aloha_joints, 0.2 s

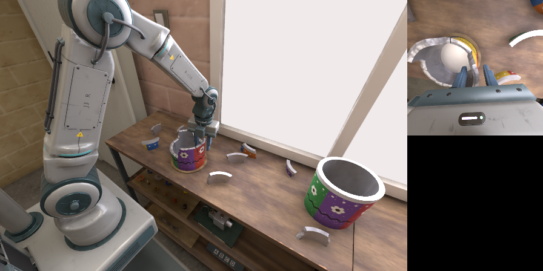R joints 19 22 8 118 0 43 -28, 478 -75 100, -3 6 -100, 30 -95 -6, 38. Torso joints 462. Camera 35 -432 579, 63 50 -60, 61 -80 -2
[0.325, 0.376, 0.142, 2.052, 0.000, 0.753, -0.496, 0.35, 0.462]

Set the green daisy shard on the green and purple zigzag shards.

[0.330, 0.340, 0.144, 2.032, 0.006, 0.809, -0.501, 0.35, 0.462]
